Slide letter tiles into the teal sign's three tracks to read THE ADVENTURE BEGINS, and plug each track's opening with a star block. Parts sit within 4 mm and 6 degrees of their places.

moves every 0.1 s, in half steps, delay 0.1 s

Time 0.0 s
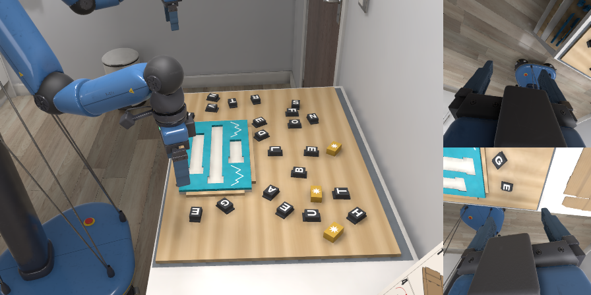C537 R468652435500600500529500404094e399618467 L444652653500600500529500404094e377610612

hold
B501499499
B505496496
B509491493
L504500497 B514487489
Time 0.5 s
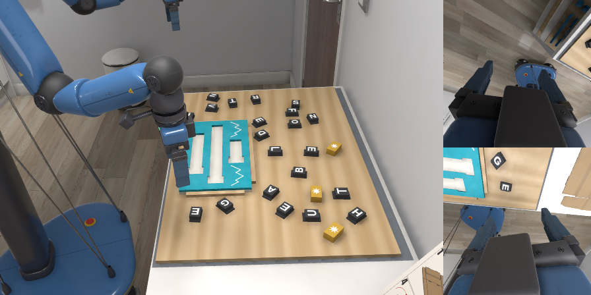C537 R469651433500600500528500404094e400618466 L446652652500600500528500404094e379610611

B518483486
B522480483
B525477480
B528474477
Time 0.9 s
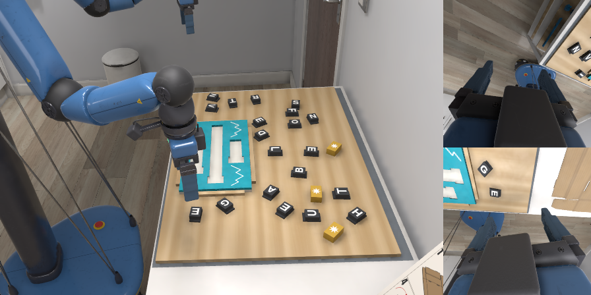C537 R475652422500600500524500403094e406618458 L462652641500600500524500403094e391610604

B530472476
B532470475
B533469474
B534468473
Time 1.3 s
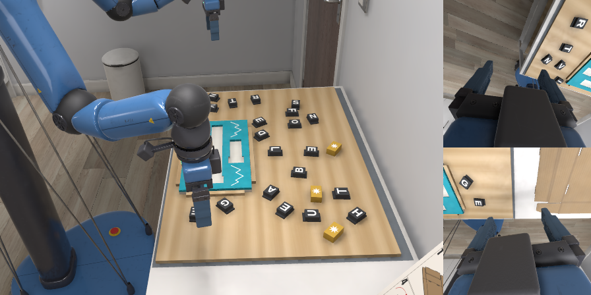C537 R483652403500600500517500401094e417618445 L487652622500600500517500401094e413610592

B534469473
B533470474
B531471475
B529473477
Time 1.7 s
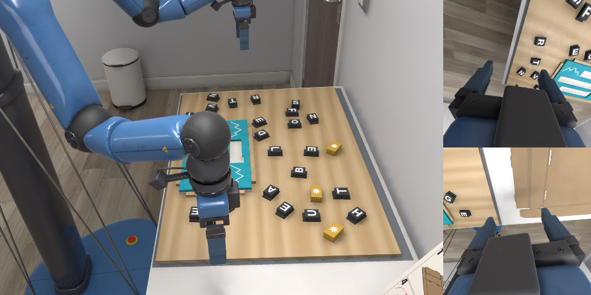C537 R491652382500600500509500400094e428618429 L512652600500600500509500400094e436610576

B526476479
B523479481
B519482484
B515485488
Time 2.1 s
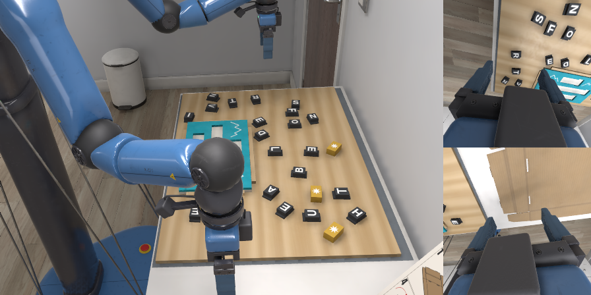C537 R495652365500600500502500400094e436618416 L530652582500600500502500400094e453610561

B511489492
R496496503 B507494495
hold
hold
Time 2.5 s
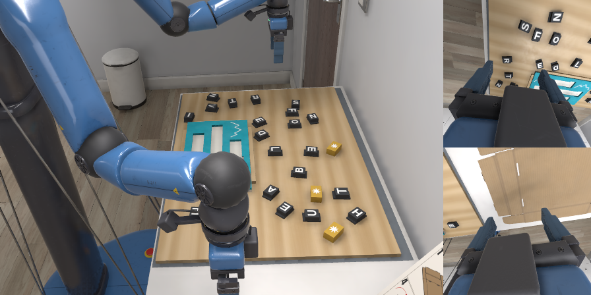C537 R496652359500600500500500400094e439618410 L536652574500600500500500400094e460610555

hold
hold
hold
hold
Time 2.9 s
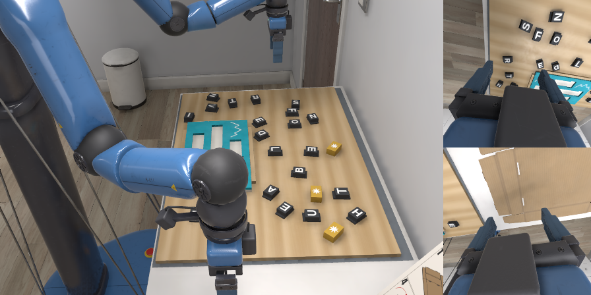C537 R496652360500600500500500400094e439618410 L536652575500600500500500400094e460610555

R508504518500494500460 L498506492500508500460
R517508544500486500460 L490514485500516500460
R531516581500476500460 L482526474500532500460
R543522613500464500500 L477536462500546500460
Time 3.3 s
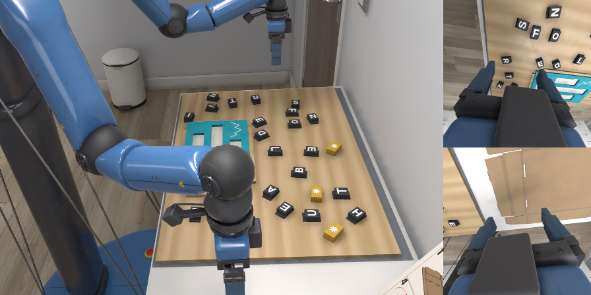C537 R499654366500600500507500400094e439618412 L534654572500600500491500400079e459611554

R549526627500460500500 L474540456500550500473
R552526629501460498469 L475542454500552500500
R552526629501458498500 L476542452500552500500
R550528628503458499500 L474540452500550500500
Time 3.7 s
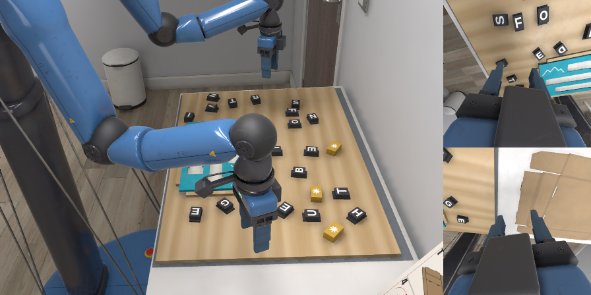C537 R510659394500600499537499407054e438621422 L529663563500600500454500411049e452615549

R549528630502460501500 L473540453498550499500
R552526629501460498500 L474540456498552499500
R552526629501458498500 L476540457500550500500
R552526629503458499500 L478538458500546500500
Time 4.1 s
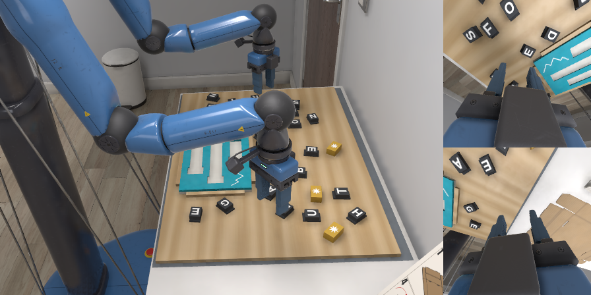C537 R520665422500600499564500423049e441620430 L524672552500600500423500436045e445619545

R552526629503460499500 L483528468500534500500
R554526630501460498500 L490516481500520500500
R554526630501458498500 L495506493500510500500
R552526629501458498500
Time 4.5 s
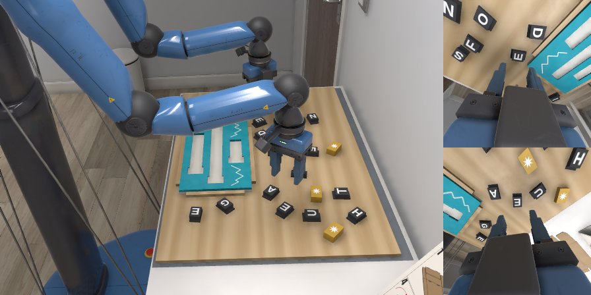C537 R532672450500600499584500446049e451616438 L520677546500600500411500454045e441620543

R551524626501460498500
R547522617503464499500
R536514588503472499500
R523508554501482498500
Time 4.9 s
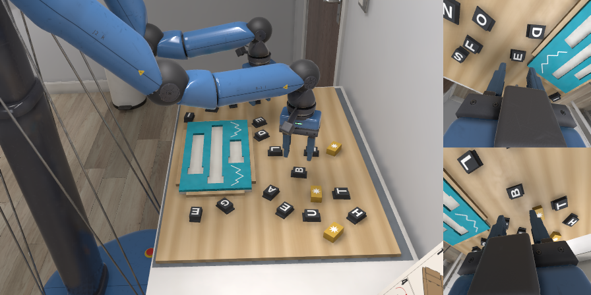C537 R542677476499600500596500472049e465606451 L520677547500600500411500455045e440621543

R513502523
hold
R500498500
hold
